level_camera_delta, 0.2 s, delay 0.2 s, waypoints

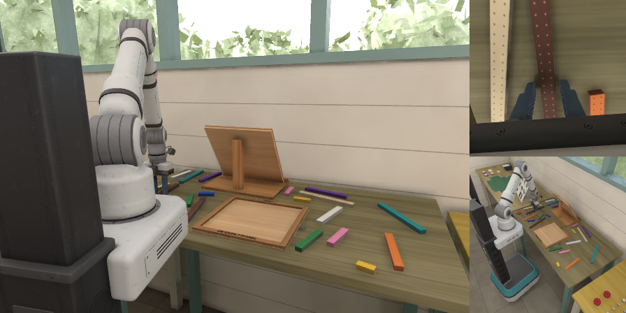R -302 420 1163, 0 100 0, 93 0 -37, 33. Base. Camera 440, 0 24 97, 100 2 0

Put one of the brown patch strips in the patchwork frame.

R500500500500500500467 B500500500
